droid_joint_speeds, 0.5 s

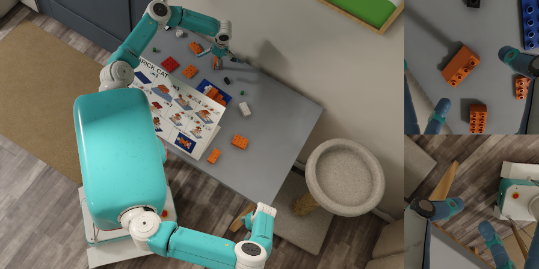R joints 99 55 -123 100 102 -46 -85, 459 -282 64, 0 0 -100, -75 66 0, 26, tips 0 -20 123, 96 0 109, 0 20 123, -95 0 110. L joints 64 71 -75 74 -87 70 -94, 517 476 80, 3 -2 -100, -34 -94 1, 74, tips 0 44 123, 94 0 111, 0 -44 123, -93 0 111. Torso joints 394. Base. Camera 13 -507 1732, 19 35 -92, 97 -23 11

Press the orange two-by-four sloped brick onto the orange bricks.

[0.00, 0.00, 0.00, 0.00, 0.00, 0.00, 0.00, 0.79, 0.000, 0.000, 0.000, 0.000, 0.000, 0.000, 0.000, 0.000, 0.000, 0.000, 0.000, 0.000, -0.04, -0.14, -0.01, -0.34, 0.02, 0.00, -0.07, 0.41, 0.000, 0.000, 0.000, 0.000, 0.000, 0.000, 0.000, 0.000, 0.000, 0.000, 0.000, 0.000, 0.000, 0.000, 0.000, 0.000]
